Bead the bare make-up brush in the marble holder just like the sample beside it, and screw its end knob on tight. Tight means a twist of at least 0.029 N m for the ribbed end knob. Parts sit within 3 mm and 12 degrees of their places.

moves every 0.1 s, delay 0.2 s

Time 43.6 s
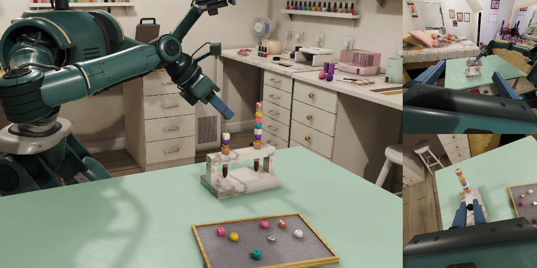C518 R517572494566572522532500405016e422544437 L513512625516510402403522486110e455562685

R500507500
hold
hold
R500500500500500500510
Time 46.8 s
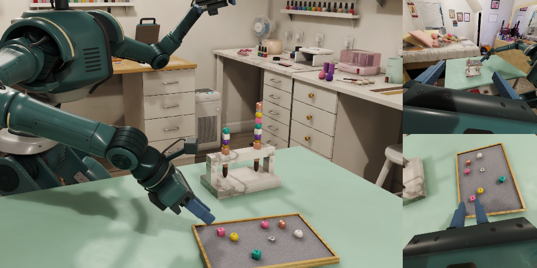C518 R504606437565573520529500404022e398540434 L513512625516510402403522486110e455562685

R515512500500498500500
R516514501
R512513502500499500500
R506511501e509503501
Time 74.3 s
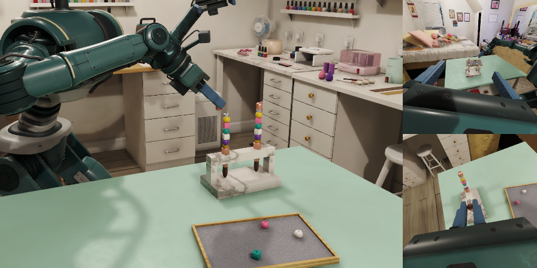C518 R512563492568570523532500405014e416540435 L513512625516510402403522486110e455562685

R501500501
R503500502
R504500502
R505501502
R505501503
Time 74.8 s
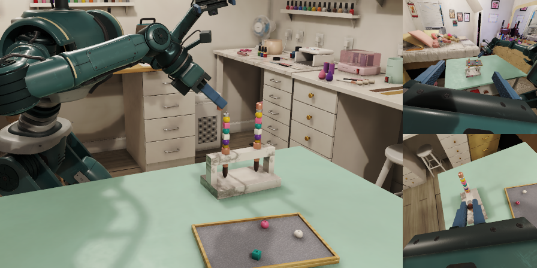C518 R513563493568570523532500405014e417540436 L513512625516510402403522486110e455562685

R505501503
R505500502
R505501502
R504502502
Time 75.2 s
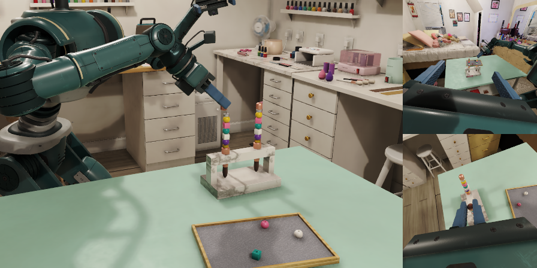C518 R515564494568570523532500405014e419540436 L513512625516510402403522486110e455562685

R502503502
R501503501
R500503500
R500503500
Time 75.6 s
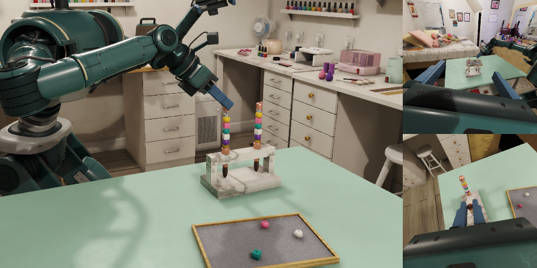C518 R517565495568570522532500405014e421541437 L513512625516510402403522486110e455562685

R500503500
R500503500
R500500500
hold
hold
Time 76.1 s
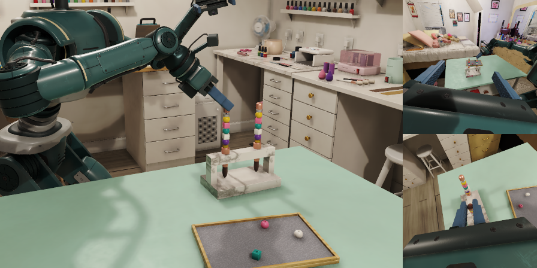C518 R517565495569569523532499405014e421541437 L513511625516510402403522486110e455562685

hold
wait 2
R500500500500500500510
R500500500500500500509
hold
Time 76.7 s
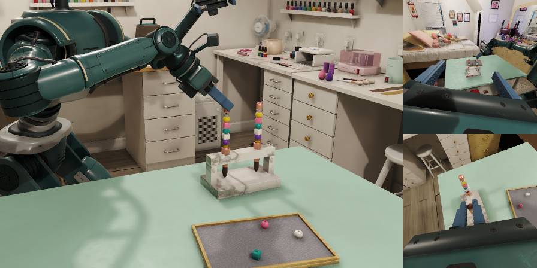C518 R517565495568570523532500405014e421541437 L513512625516510402403522486110e455562685

hold
R500499500
R500494500
R500488500500499500500
R500486501499497501500
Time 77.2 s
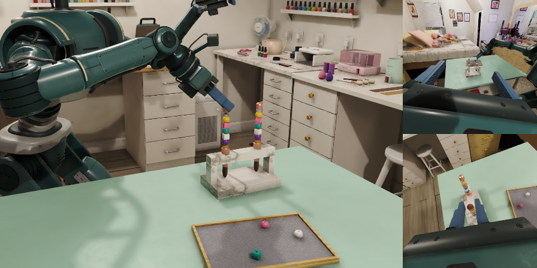C518 R517565495568570523532500405023e421541437 L513512625516510402403522486110e455562685

R500486501497495502500
R499492501495491503500
R499497502493487504500
R499500501492485504500
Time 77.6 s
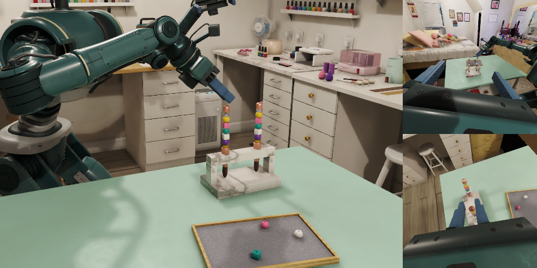C518 R517560495566571524536498407023e423540437 L513512625516510402403522486110e455562685

R499501502491484505500
R499501501491484505500
R499501501491484505500
R499501501491484505500
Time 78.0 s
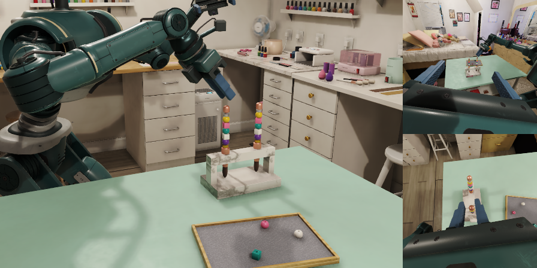C518 R516559495556578528555491417023e427539439 L513512625516510402403522486110e455562685

R499500501492484505500
R499500501492484505500
R499501500491485505500
R499501500491485505500
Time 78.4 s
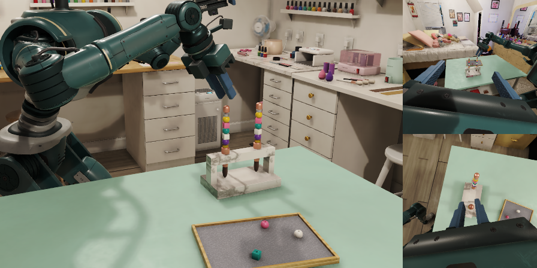C518 R516560496543585530574486435023e433538441 L513512625516510402403522486110e455562685

R499501500491484505500
R499501500491484505500
R499500500491484505500
R499500499491484505500
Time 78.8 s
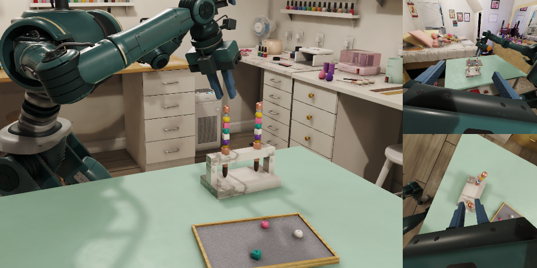C518 R516560496529592527589484457023e440536445 L513512625516510402403522486110e455562685

R499500499491484505500
R499500499491485505500
R500500499491485505500
R500500499491485504500
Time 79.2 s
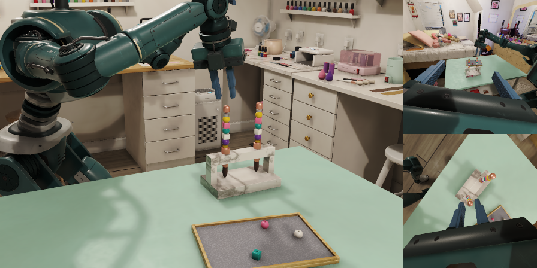C518 R515560495516597520598487482023e446534449 L513512625516510402403522486110e455562685

R499500499491484505500e510487510
R499499499492485505500e506481508
R500498499493486504500
R500499499494490503500e504488506
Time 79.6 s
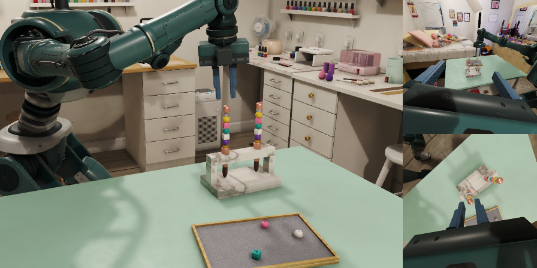C518 R515560495506599509600494507023e451530454 L513512625516510402403522486110e455562685

R500500499496494502500
hold
hold
hold
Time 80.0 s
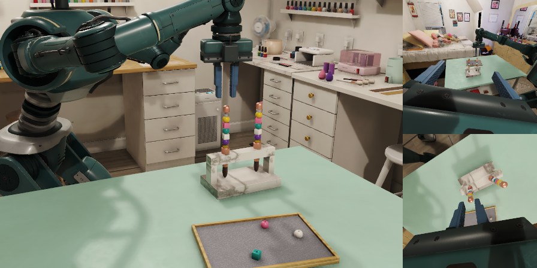C518 R515560494500600501597500523023e453525456 L513512625516510402403522486110e455562685

R501504499
R502508498
R502511498
R501512498
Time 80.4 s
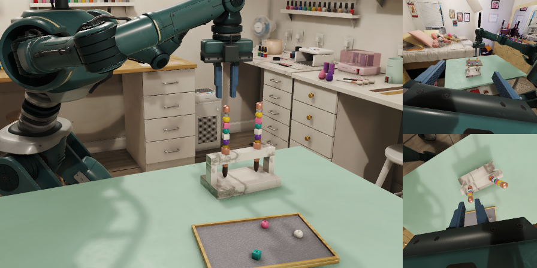C518 R515561494500600500597500524023e453525456 L513512625516510402403522486110e455562685

R500511499
R500509500
R500508500
R501507500
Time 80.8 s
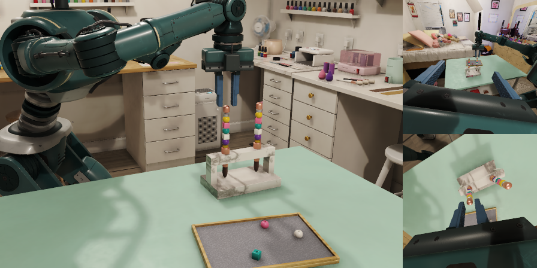C518 R516565493500600501597500523023e453527456 L513512625516510402403522486110e455562685

R501504500
R500502500
hold
hold
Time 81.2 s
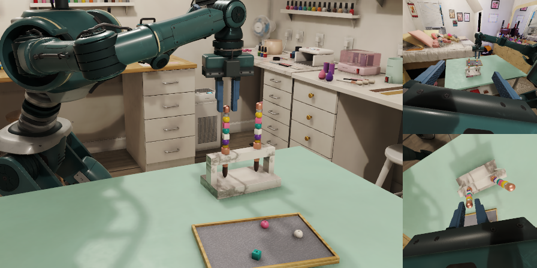C518 R516568493500600500597500523023e453528455 L513512625516510402403522486110e455562685

R500499500500500500486
hold
hold
hold
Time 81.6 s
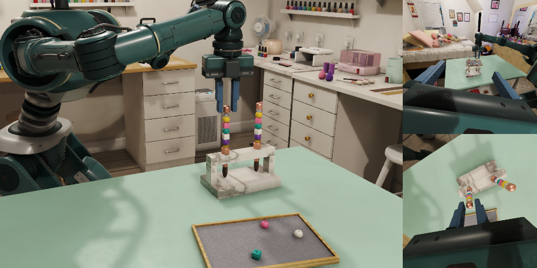C518 R516568493500600500597500524021e453528455 L513512625516510402403522486110e455562685

R500501500
R500502500
hold
R500503500
R500503500500503500500
R500503500500520500500
R500502500500538500500
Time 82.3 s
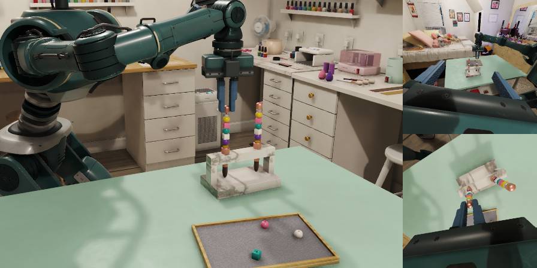C518 R516568493500600500597500524014e453528455 L513511625516510402403522486110e455562685

R500502500500546500500
R501502500500547500500
R501502500501547500500
R500503500501547499500
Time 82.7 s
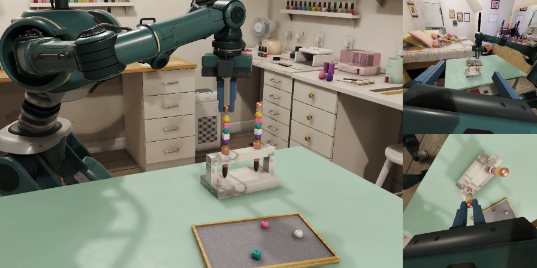C518 R515568493500600500597500477014e453528455 L513512625516510402403522486110e455562685

R500502500500547499500
R500502500500548500500
R501502500500549500500
R501503500500548500500
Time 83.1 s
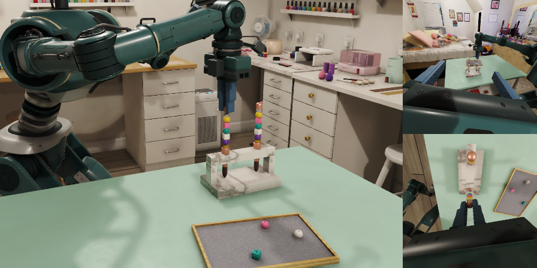C518 R515568494500600500559500419014e453529455 L513511625516510402403522486110e455562685

R500503499500548500500
R500502499500548500500
R500503500501548500500
R500503500501548500500
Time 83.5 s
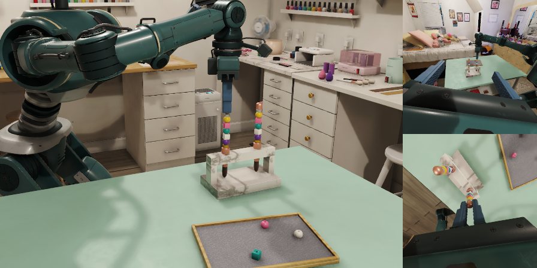C518 R516568494500600500491500400014e453528455 L513511625516510402403522486110e455562685

R500502500500548500500
R500503500500547500500
R500503500500548500500
R501502499501548500500
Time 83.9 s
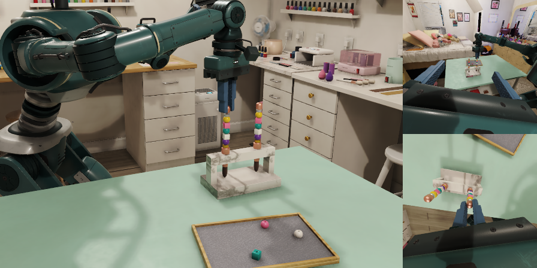C518 R516568494500600500428500431014e453529455 L513511625516510402403522486110e455562685

R501502499501549500500
R500503500500548500500
R500503500500548500500
R500502500500547500500
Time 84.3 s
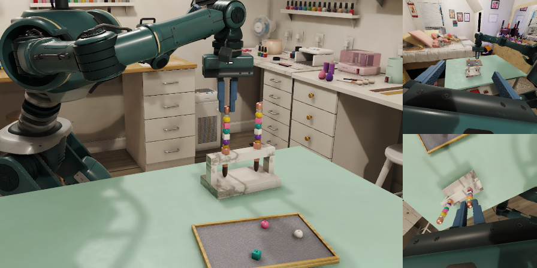C518 R516568493500600500400500496014e453529455 L513512625516510402403522486110e455562685

R500502499501546500510
R500502500500531500507
R500501500500512500500
hold
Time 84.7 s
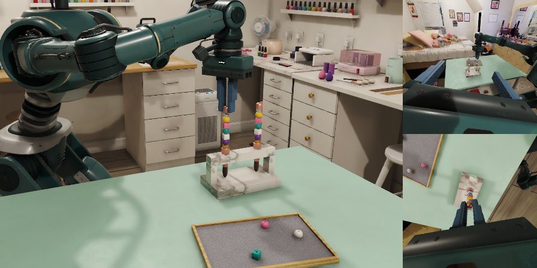C518 R516569493500600500421500561018e453529455 L513512625516510402403522486110e455562685

R500498500500498500500
R500498500500482500500
R500499500500463500500
R500500500500454500500
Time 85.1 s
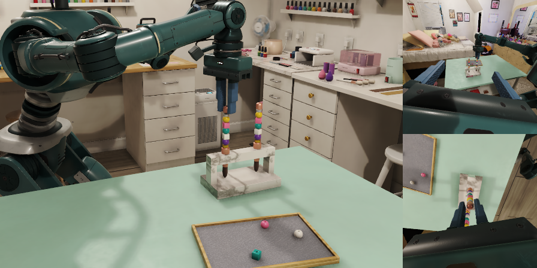C518 R516569493500600500427500568021e453529455 L513511625516510402403522486110e455562685

R500500500500453500500
R500500500500453500500
R500501500499453500500
R500501499499453500500
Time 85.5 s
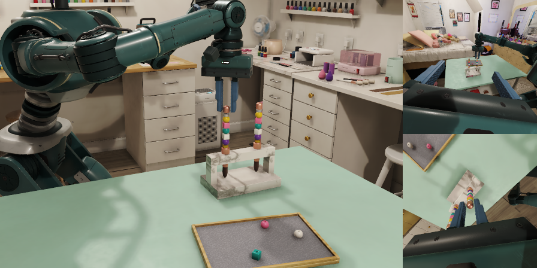C518 R516568494500600500401500513021e453529455 L513511625516510402403522486110e455562685

R500500500500453500500
R500500500500453500500
R500500500500453500500
R500500500500453501500
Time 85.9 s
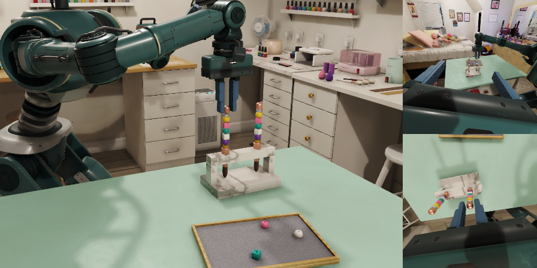C518 R516568494500600500417500445021e453530455 L513512625516510402403522486110e455562685

R500500500499453500500
R500500500499453500500
R500500500500453500500
R500500500500453500500
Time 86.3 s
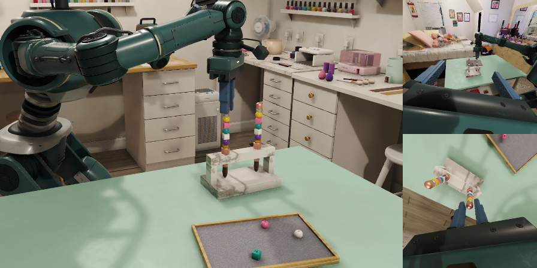C518 R516568493500600500474500404021e453530455 L513512625516510402403522486110e455562685

R500500500500453500500
R500500500500453500500
R500500500500453500500
R500500500500453500500
